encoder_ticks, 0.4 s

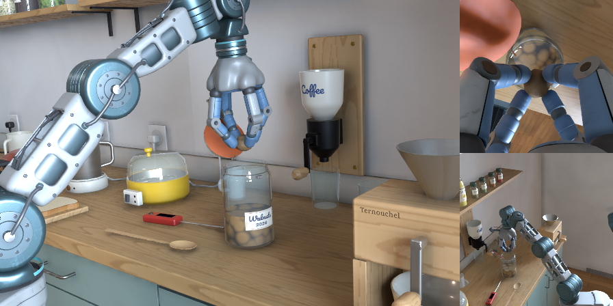R joints -23 37 37 31 0 107 97, 662 -44 215, 8 -2 -100, -36 -93 -1, 26, tips 0 -22 157, 23 0 157, 0 23 157, -23 0 157. Torso joints 538. Camera -124 -701 389, 74 65 -20, 65 -76 -6
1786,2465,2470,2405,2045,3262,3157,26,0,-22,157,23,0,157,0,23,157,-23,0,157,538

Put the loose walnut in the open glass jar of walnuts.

1779,2475,2491,2432,2048,3251,3159,11,0,-14,154,11,0,152,0,11,152,-11,0,152,538
